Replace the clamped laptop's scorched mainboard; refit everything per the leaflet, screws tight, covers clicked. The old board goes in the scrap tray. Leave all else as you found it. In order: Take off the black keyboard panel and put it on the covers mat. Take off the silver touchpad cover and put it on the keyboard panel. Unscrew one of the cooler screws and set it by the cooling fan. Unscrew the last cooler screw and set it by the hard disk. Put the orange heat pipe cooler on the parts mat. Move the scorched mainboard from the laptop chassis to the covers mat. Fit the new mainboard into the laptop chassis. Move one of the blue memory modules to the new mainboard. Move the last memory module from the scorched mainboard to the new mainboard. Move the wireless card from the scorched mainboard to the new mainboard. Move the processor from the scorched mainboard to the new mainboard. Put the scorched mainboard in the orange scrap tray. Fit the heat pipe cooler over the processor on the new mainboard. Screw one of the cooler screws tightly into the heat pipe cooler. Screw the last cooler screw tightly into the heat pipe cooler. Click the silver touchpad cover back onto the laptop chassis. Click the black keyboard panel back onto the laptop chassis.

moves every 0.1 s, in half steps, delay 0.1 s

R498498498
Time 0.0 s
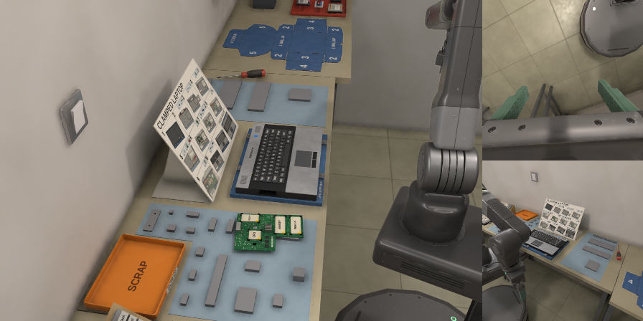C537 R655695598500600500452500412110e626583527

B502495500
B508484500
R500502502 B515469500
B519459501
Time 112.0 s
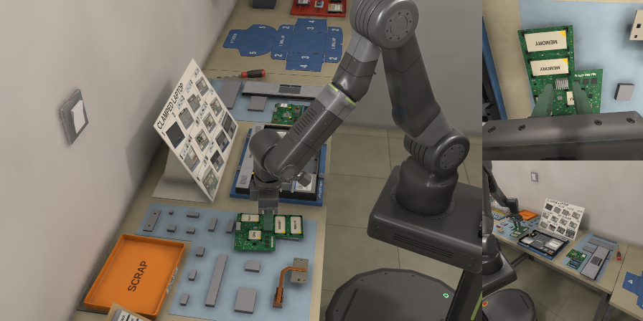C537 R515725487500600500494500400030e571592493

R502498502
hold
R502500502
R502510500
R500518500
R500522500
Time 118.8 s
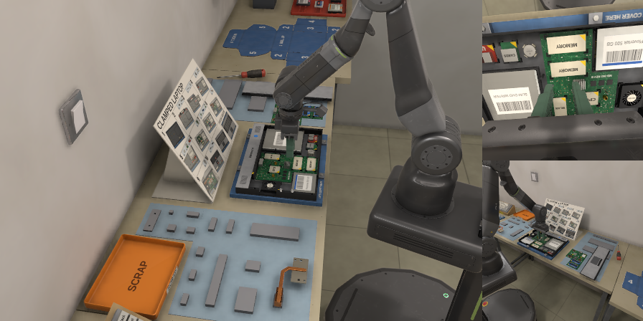C537 R535721559503600499484500401030e577587528

R542496600500500492500
R542498598500500492500
R542500598500500492500
R542500598500500490500
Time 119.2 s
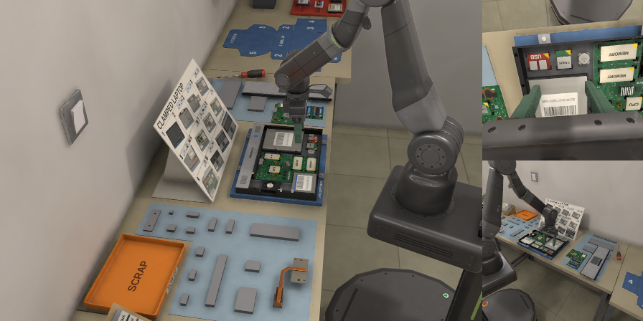C537 R544720581509600498484500401070e579589539

R544500600500500490500
R544500600500500490500
R542498598500500490500
R540498598500500492500
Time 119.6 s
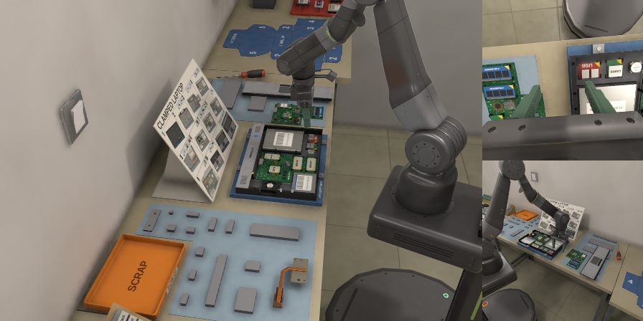C537 R553720603516599497484500401070e578593551

R542502598500500492500
R542506596500500492500
R536518586500500492500
R532530570500500492500
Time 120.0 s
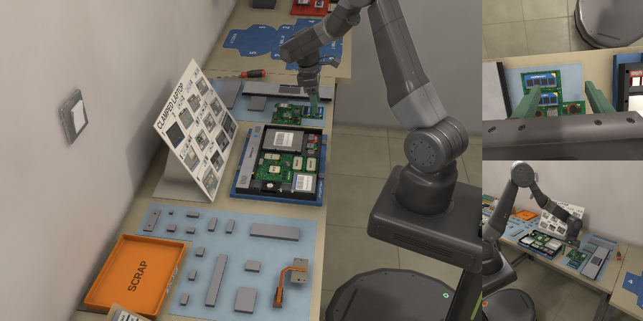C537 R562722626522597496483499401070e578601568

R520536542
R510532518
R502518504
hold
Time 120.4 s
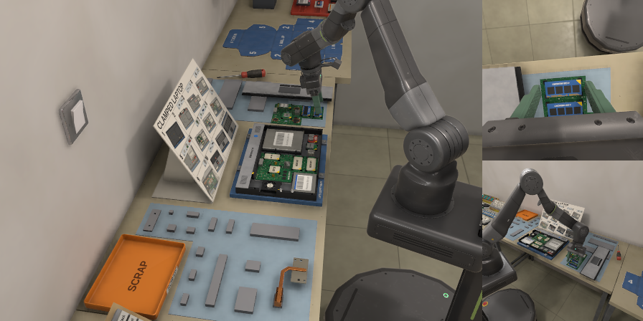C537 R565729632524597496483500401070e577607575

hold
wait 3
R500498496
hold
hold
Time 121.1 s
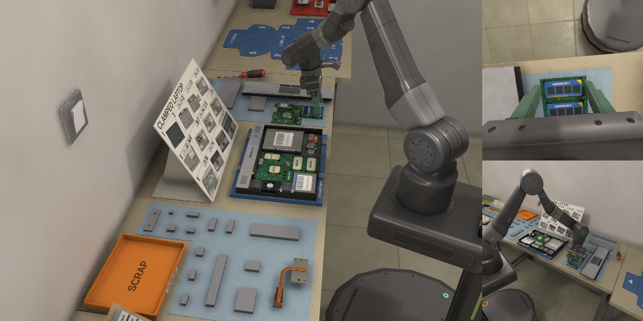C537 R565729632524597496483500401070e577607574

hold
R500504496
R500510496
R500514498
R502512498
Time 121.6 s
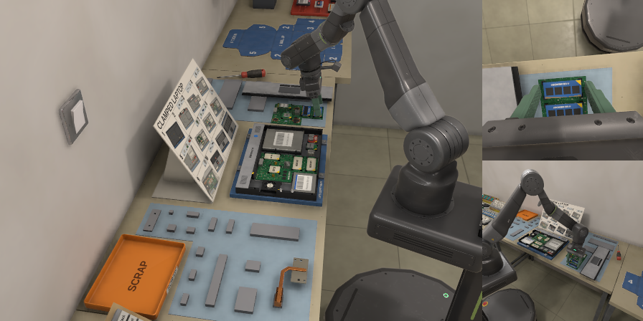C537 R565730632524597496483500401070e576607575

R502506498
hold
hold
R500500498500500500460
R500500498500500500460
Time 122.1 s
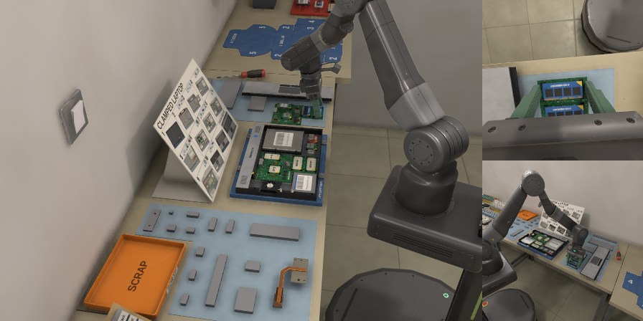C537 R565732632524597496483500401070e576608575

R500498498500500500460
R500498498500500500460
R500498498500500500490
R502498498500500500490
R502498498500500500490
hold
R500498498
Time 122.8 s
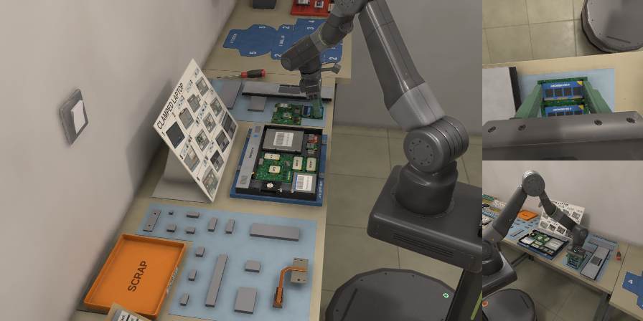C537 R565732632524597495483500401063e575608576

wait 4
R500484498
R500468492
R496452474
R492446450
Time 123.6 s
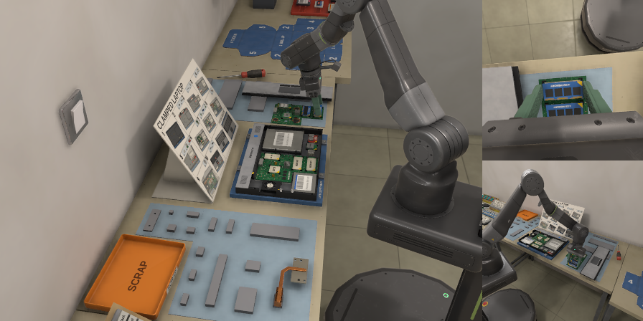C537 R565729632524597495483500401063e576606574

R488458424
R486478406
R482492398
R482496396
